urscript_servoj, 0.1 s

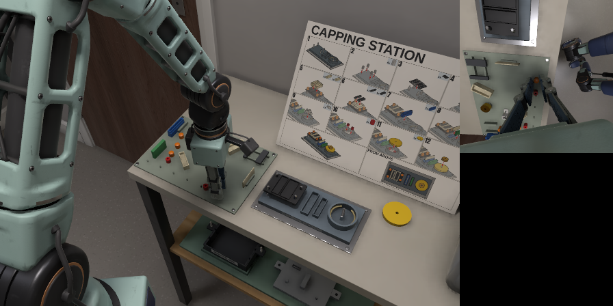R joints 23 33 -10 122 13 26 61, 373 -211 29, 0 1 -100, -97 26 0, 19. Torso joints 334. Base. Camera -205 -255 775, 67 1 -74, -5 -100 -6
servoj([0.4024, 0.5701, -0.1770, 2.1337, 0.2327, 0.4555, 1.0729])
rq_move(220)
set_torso([0.334])
set_base([0.000, 0.000, 0.0000])

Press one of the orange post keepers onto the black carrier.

servoj([0.4055, 0.5772, -0.1734, 2.1344, 0.2354, 0.4462, 1.0693])
set_base([0.000, 0.000, 0.0002])
